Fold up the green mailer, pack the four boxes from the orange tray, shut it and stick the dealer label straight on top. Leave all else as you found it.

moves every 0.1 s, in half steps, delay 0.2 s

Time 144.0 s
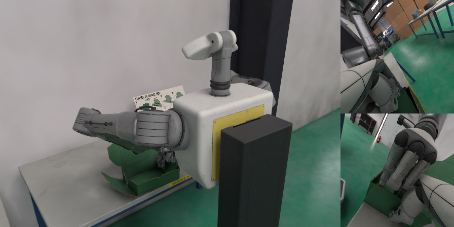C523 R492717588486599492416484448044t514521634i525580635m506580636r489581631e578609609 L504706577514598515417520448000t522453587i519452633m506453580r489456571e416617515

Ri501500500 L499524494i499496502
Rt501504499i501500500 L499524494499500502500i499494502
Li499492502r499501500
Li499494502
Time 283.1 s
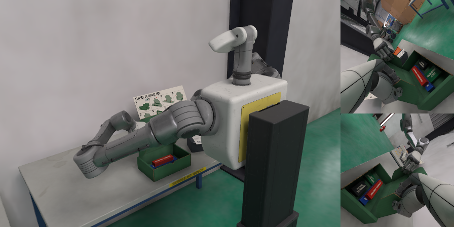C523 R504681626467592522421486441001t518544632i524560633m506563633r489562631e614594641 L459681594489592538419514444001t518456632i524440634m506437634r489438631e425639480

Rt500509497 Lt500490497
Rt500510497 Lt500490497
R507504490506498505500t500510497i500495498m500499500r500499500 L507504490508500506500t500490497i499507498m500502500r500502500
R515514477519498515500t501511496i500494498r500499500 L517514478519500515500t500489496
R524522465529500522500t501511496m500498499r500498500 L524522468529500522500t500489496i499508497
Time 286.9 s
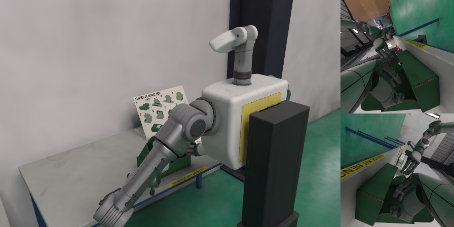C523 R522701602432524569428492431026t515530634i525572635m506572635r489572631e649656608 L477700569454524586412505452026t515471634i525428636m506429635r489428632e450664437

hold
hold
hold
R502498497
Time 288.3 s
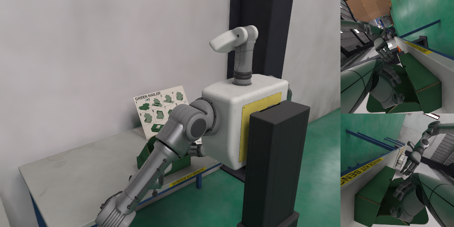C523 R526700600432528568428493431027t515529634i525572635m506572635r489572631e654654607 L480698566457525587412510454028t515471634i525428636m506427635r489427632e450662434

R540486563465492461500t500503500i500495500m500495500r500495500 L528456489505522454500t499503500i500497500m500498500r500497500e431426551
R524488571462496464500t500503500i500495500m500495500r500495500 L520458497508518453500i500498500e448446551
R498492589462498464500r500496500 L516460505517508455500
R474492603459498464500t501503500 L516462509523496457500m500499500
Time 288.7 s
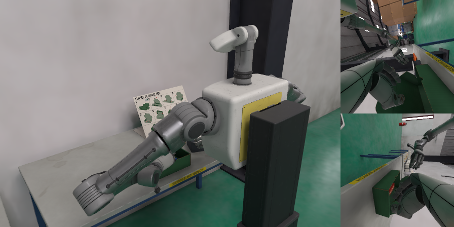C523 R538698612441561553431496428012t516536634i525564636m506564635r489565631e660630617 L488689563481533592413538468033t515474634i525425636m506425635r489424632e434646441

R449492610459498464500t500501500i500498500 L519466512527490458500
R432494602458500466500t500506498i499496498m500497499 L519466515529488459500
R413500585459502474500t500501500i500501500m501500500 L521468516529486459500
R399510564459506484500t500504499i500499499m500499499 L519468517530486457500
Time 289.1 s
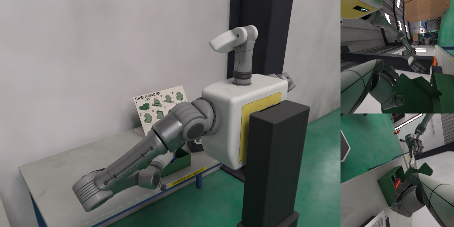C523 R534698631459585531431493428005t517539634i525560636m506561635r489561631e647618629 L492681565490524596430567476036t514475634i525423636m506423635r489423632e435649445

R381524540462508491500t500507498i500497499m500498499 L522468517530486457500e566580515
R368534525462510494500t501512496i499493498m500497499 L522470517529486459500e572578517
R368540508462510494500t500509497 L522472517523486460500
R382542490465510493500t499495502i500503501m500502501 L519474517516486459500
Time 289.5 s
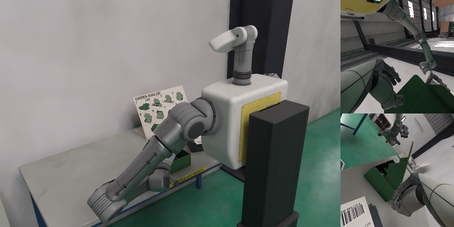C523 R515700645471596505428481433000t517544633i525558634m506559634r489561631e620624636 L495674569486508599455588486036t514475634i525423636m506423635r489423632e445663447

R403536472478506496500m500503501 L517470521498484460500
R424530457491504498500 L515468524478484463500
R436524449 L512466527469484464500
R438524443 L508470529467484465500
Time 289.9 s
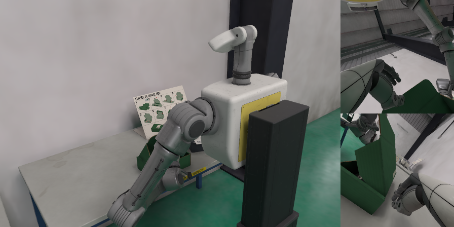C523 R490708643475595482424469444000t517543634i525559635m506559635r489561631e589636631 L498668574478504597483598492036t514475634i525423636m506423635r489423632e460676450

R439520438 L503472532467486465500
R442518441 L498470536467486465500
R463510459 L495470539468486463500e638546560
L497474538470486467500
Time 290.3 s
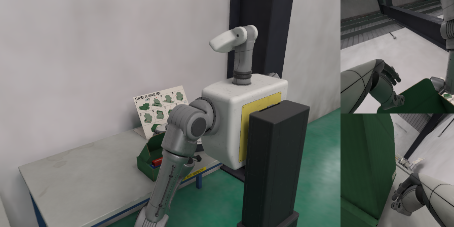C523 R477713632475595481423469444003t517541634i525560635m506560635r489561631e578641626 L499664580472533590511594469036t514475634i525423636m506423635r489423632e483688448

L502486524479492479500
L506494509
hold
hold
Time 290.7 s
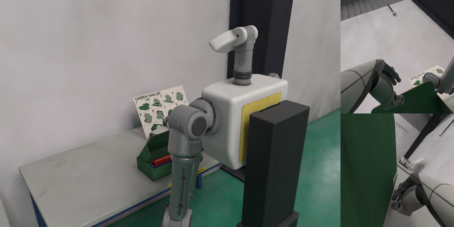C523 R472715628475595482423469444003t517541634i525560635m506560635r489561631e575642624 L498660587476556579534581453036t514475634i525423636m506423635r489423632e502694460

hold
R502498497
L500500500
L497500500
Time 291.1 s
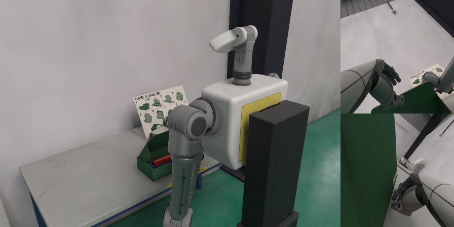C523 R472714628475595482423469444003t517541634i525560635m506560635r489561631e575642624 L498660587475557579534581452036t514475634i525423636m506423635r489423632e503694460

hold
hold
hold
R507498490 L493516510t500499500i500501500r500503500
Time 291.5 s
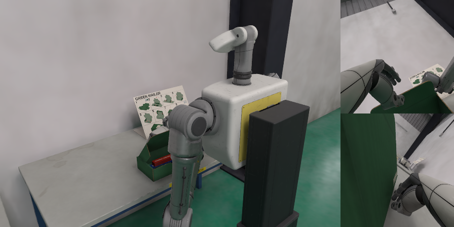C523 R472715628475595482423469444003t517541634i525560635m506560635r489561631e575642624 L498660587475557579534581452036t514475634i525423636m506423635r489423632e503694461

R512498484 L485532523t500493499i500504499m500502500r500506500
R513498487 L482536527t500499500i500502500m500501500r500502500
L487530520t501496500i500504500m500504500r500503500
R502498497 L490520513t500497500i500504500m500505500r500505500
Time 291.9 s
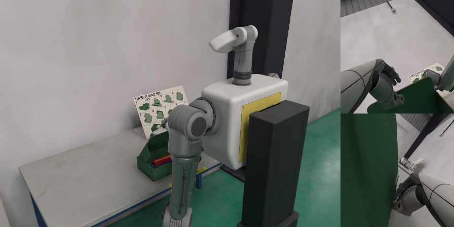C523 R474715626475595482423469445003t517541634i525560635m506560635r489561631e577642625 L496665590475557579534581452031t515472634i525426635m506424635r489427632e503694461

L494512505i500505500
L497504500t501497500i500505500m500505500r500505500
Lt500497500m500505500
hold
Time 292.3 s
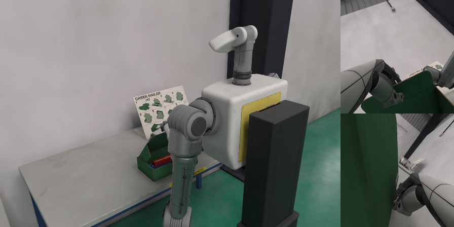C523 R474715626475595482423469445003t517541634i525560635m506560635r489561631e578642625 L494669593475557579534581452023t515469634i525430635m506429635r489431632e503694462

Lt500495499i500503499m500501499r500502500
Lt501486496i499509498m500504499r500502500
Lt500499500i500503500m500503500
Li500498501m500499501
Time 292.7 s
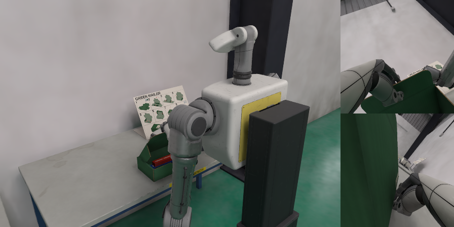C523 R474715626475595482423469445003t517541634i525560635m506560635r489561631e578642625 L494669593475557579534581452015t516465634i525434635m506433635r489434632e503694462

Lt500494498i500503499m500502499
Ri501501500 Lt502479492i498511495m500506497
Lt499503501i500500501m500501500
Ri501501501 Lt498507502i500497501m500498501r500502500
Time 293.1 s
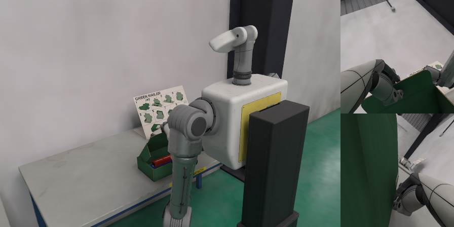C523 R474715626475595482423469445003t517541634i525560635m506560635r489561631e578642625 L494669593475557579534581452006t517459632i524438634m506435634r489435632e503694462

Lt499500500i500503499m500498501r500505500
Lt501486495i499509497m500504499r500500499
Ri499499500 Lt501485495r500504499
Lt501481492i499511496m500506498
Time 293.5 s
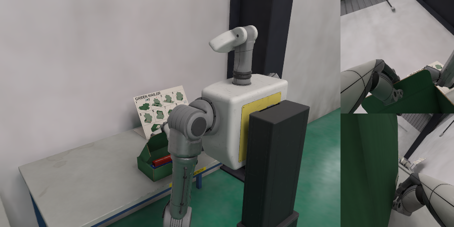C523 R474715626475595482423469445004t517541634i526561636m506560635r489561631e578642625 L494669593475557579534581452006t517459632i524439634m506436634r489438632e503694462

Ri499499499 Lt502478490i498514493m500505497
L502496497t502478490i498515493m500505497
Lt502478490i498516493m500505498r500502500
Lt501479490i498516493
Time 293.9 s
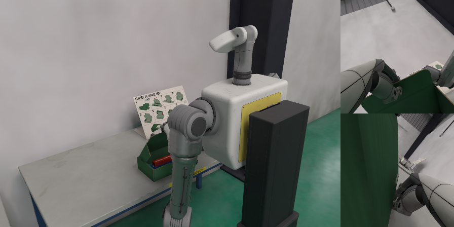C523 R474715626475595482423469444003t517541634i525560636m506560635r489561631e578642625 L494669593475557579534581452000t518454631i524440634m506440633r489440631e503694462

Lt501478490i497517493m499506498r500505498
Lt502478490
Lt502478490
Lt502478489i496518492m500506497r500503499
Lt502477489
Lt502477489
L500498497t502478489
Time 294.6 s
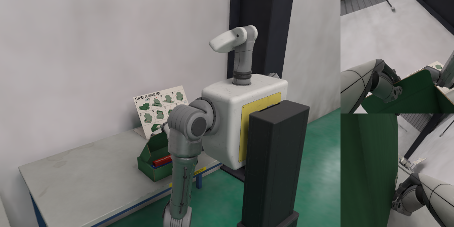C523 R474715626475595482423469444003t517541634i524560635m506560635r489561631e578642625 L494669593476557579534581452000t518454632i525440635m506441634r489441631e503694462

R500498497 Lt501478489r500504498
R498498499 Lt501478489
Lt501478489
Lt501478489r500503499
Lt501478489
